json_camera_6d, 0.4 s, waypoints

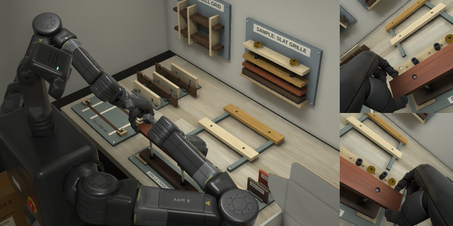R 61 153 1518, 3 77 64, 78 -41 47, 22, tips 15 22 124, 15 71 125, 7 45 63, -10 43 56, -22 42 51. L -92 43 1678, 9 82 57, -78 41 -47, 21, tips 15 -22 124, 15 -72 125, 7 -45 63, -10 -42 56, -22 -41 51. Base. Camera 2040, -6 -79 -61
{"right": {"position": [0.061, 0.153, 1.518], "rotation": [-0.619, -0.487, 0.616, 0.785, -0.410, 0.465], "gripper": 0.022, "thumb": [0.015, 0.022, 0.124], "index": [0.015, 0.071, 0.125], "middle": [0.007, 0.045, 0.063], "ring": [-0.010, 0.043, 0.056], "little": [-0.022, 0.042, 0.051]}, "left": {"position": [-0.092, 0.043, 1.678], "rotation": [0.617, 0.404, -0.676, -0.782, 0.410, -0.469], "gripper": 0.021, "thumb": [0.015, -0.022, 0.124], "index": [0.015, -0.072, 0.125], "middle": [0.007, -0.045, 0.063], "ring": [-0.010, -0.042, 0.056], "little": [-0.022, -0.041, 0.051]}, "base": [0.000, 0.000, 0.000]}

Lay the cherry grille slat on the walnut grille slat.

{"right": {"position": [0.064, 0.187, 1.544], "rotation": [-0.619, -0.488, 0.615, 0.785, -0.409, 0.466], "gripper": 0.007, "thumb": [0.016, 0.036, 0.121], "index": [0.016, 0.058, 0.123], "middle": [0.007, 0.045, 0.063], "ring": [-0.010, 0.044, 0.055], "little": [-0.021, 0.041, 0.051]}, "left": {"position": [-0.089, 0.076, 1.703], "rotation": [0.617, 0.404, -0.675, -0.782, 0.410, -0.469], "gripper": 0.006, "thumb": [0.016, -0.037, 0.121], "index": [0.017, -0.058, 0.122], "middle": [0.007, -0.045, 0.063], "ring": [-0.010, -0.042, 0.057], "little": [-0.021, -0.041, 0.051]}, "base": [0.000, 0.000, 0.000]}
